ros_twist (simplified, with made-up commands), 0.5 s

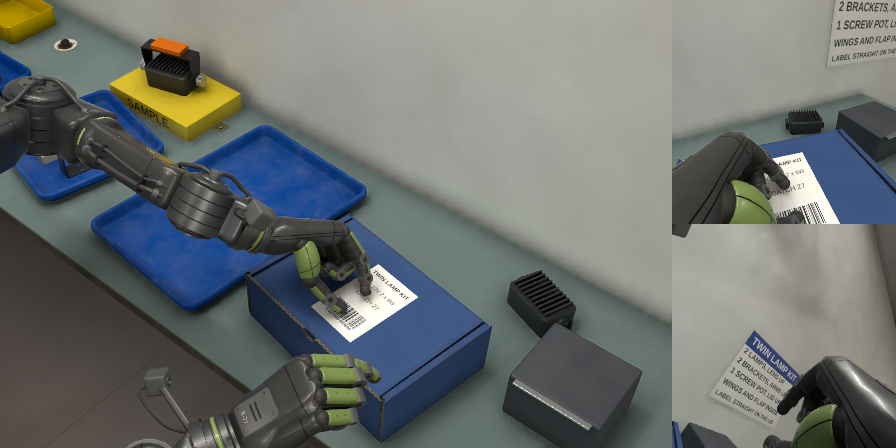R 454 -116 179, 90 -5 -44, 44 -7 90, 12, tips 15 28 124, 15 66 126, 7 44 74, -10 41 66, -22 39 60. L 540 68 98, 24 -57 -79, -96 -25 -12, 13, tips 16 -28 124, 15 -68 126, 6 -43 75, -10 -40 66, -21 -39 59. Base. Camera 185 -591 913, 33 65 -68, 89 -45 1

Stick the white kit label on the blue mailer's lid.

right_twist: {linear: {x: 0.002, y: 0.000, z: -0.001}, angular: {x: 0.00, y: 0.00, z: 0.00}}
right_gripper: {position: 0.032}
right_thumb: {thumb_x: 0.000, thumb_y: -0.008, thumb_z: 0.000}
right_index: {index_x: 0.000, index_y: 0.008, index_z: 0.000}
right_middle: {middle_x: 0.000, middle_y: 0.000, middle_z: 0.000}
right_ring: {ring_x: 0.000, ring_y: 0.000, ring_z: 0.000}
right_little: {little_x: 0.000, little_y: 0.000, little_z: 0.000}
left_twist: {linear: {x: -0.026, y: 0.042, z: 0.069}, angular: {x: -0.04, y: 0.08, z: 0.01}}
left_gripper: {position: 0.039}
left_thumb: {thumb_x: 0.011, thumb_y: 0.008, thumb_z: 0.001}
left_index: {index_x: 0.000, index_y: -0.004, index_z: 0.000}
left_middle: {middle_x: 0.000, middle_y: 0.000, middle_z: 0.000}
left_ring: {ring_x: 0.000, ring_y: 0.000, ring_z: 0.000}
left_little: {little_x: 0.000, little_y: 0.000, little_z: 0.000}
cmd_vel: {linear: {x: 0.000, y: 0.000}, angular: {z: 0.000}}
